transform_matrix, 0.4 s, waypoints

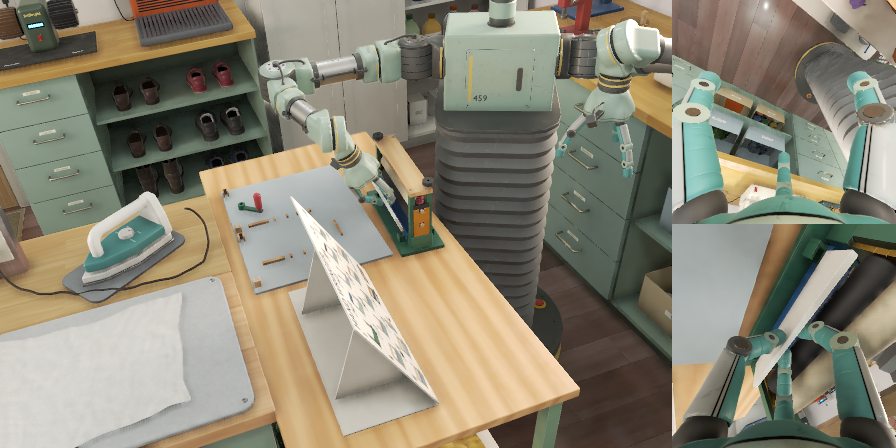R 350 -273 979, -22 41 -88, -39 79 47, 19, tips 0 -6 146, 20 12 147, -20 12 147. L 400 210 1154, 0 0 -100, 0 -100 0, 142, tips 0 82 147, 71 -41 147, -71 -41 147. Base. Camera 1642 -54 1875, -78 -21 -59, -19 98 -9
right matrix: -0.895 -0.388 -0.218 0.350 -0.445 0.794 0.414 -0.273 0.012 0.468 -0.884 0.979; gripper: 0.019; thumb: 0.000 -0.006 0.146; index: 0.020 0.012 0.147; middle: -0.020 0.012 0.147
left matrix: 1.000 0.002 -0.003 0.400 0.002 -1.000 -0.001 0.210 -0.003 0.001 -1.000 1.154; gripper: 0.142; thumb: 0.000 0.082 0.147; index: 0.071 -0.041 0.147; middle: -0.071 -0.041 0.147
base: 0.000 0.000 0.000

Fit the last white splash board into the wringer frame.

right matrix: -0.903 -0.378 -0.205 0.349 -0.430 0.798 0.422 -0.271 0.004 0.469 -0.883 0.971; gripper: 0.005; thumb: 0.000 0.003 0.141; index: 0.018 0.006 0.146; middle: -0.019 0.006 0.145
left matrix: 1.000 0.002 -0.004 0.400 0.002 -1.000 -0.001 0.210 -0.004 0.001 -1.000 1.154
